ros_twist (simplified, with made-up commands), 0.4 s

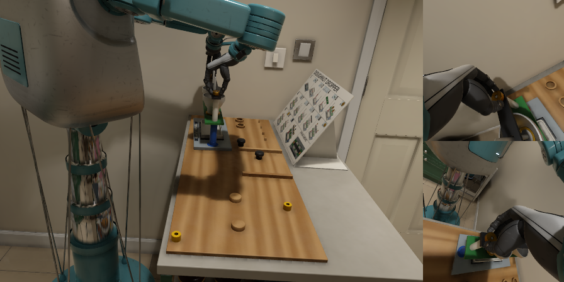R 386 -197 226, 0 0 -100, -28 96 0, 20, tips 14 27 124, 22 60 124, 4 64 126. L 564 -15 227, 1 0 -100, -57 -82 0, 20, tips 15 -26 124, 20 -63 126, 3 -61 125. Base. Camera -442 -932 532, 68 61 -41, 69 -72 7

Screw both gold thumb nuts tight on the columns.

right_twist: {linear: {x: 0.001, y: 0.000, z: 0.000}, angular: {x: 0.01, y: -0.01, z: -0.29}}
right_gripper: {position: 0.005}
right_thumb: {thumb_x: 0.000, thumb_y: 0.000, thumb_z: 0.000}
right_index: {index_x: 0.000, index_y: 0.000, index_z: 0.000}
right_middle: {middle_x: 0.000, middle_y: 0.000, middle_z: 0.000}
left_twist: {linear: {x: 0.000, y: 0.000, z: 0.000}, angular: {x: 0.00, y: 0.00, z: 0.00}}
left_gripper: {position: 0.006}
left_thumb: {thumb_x: 0.000, thumb_y: 0.000, thumb_z: 0.000}
left_index: {index_x: 0.000, index_y: 0.000, index_z: 0.000}
left_middle: {middle_x: 0.000, middle_y: 0.000, middle_z: 0.000}
cmd_vel: {linear: {x: 0.000, y: 0.000}, angular: {z: 0.000}}
